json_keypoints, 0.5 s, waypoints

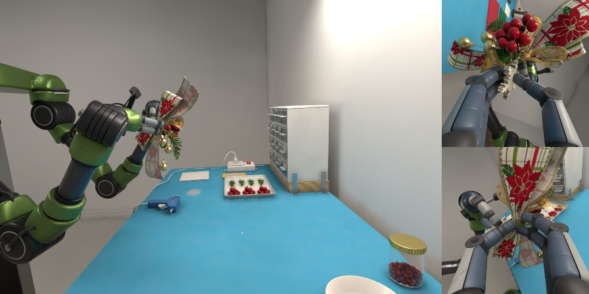R 597 -78 325, 41 89 -20, 80 -46 -38, 3, tips 0 -8 142, 12 17 147, -12 8 144. L 575 -35 325, 19 -95 -25, 15 -22 96, 0, tips 0 3 141, 12 -14 148, -12 -13 149. Camera 808 -790 364, -3 99 -17, 100 2 -6
{"right": {"points": [546.9, -184.7, 348.8, 587.3, -72.7, 329.7, 606.1, -83.4, 320.8], "thumb": [0.0, -8.2, 142.0], "index": [11.5, 16.8, 147.1], "middle": [-11.5, 8.0, 144.2]}, "left": {"points": [553.0, 78.7, 355.0, 576.8, -37.6, 334.7, 573.9, -33.1, 315.4], "thumb": [0.0, 3.1, 141.0], "index": [11.5, -13.5, 147.5], "middle": [-11.5, -12.8, 148.5]}}

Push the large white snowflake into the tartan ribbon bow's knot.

{"right": {"points": [547.8, -183.6, 349.0, 589.3, -72.3, 329.4, 605.4, -81.5, 321.8], "thumb": [0.0, 1.7, 138.2], "index": [11.5, 0.8, 141.1], "middle": [-11.5, 0.0, 141.3]}, "left": {"points": [548.4, 79.2, 354.5, 577.6, -35.8, 334.2, 574.5, -31.5, 314.9], "thumb": [0.0, -21.1, 125.7], "index": [11.5, 16.0, 132.4], "middle": [-11.5, 16.4, 132.1]}}
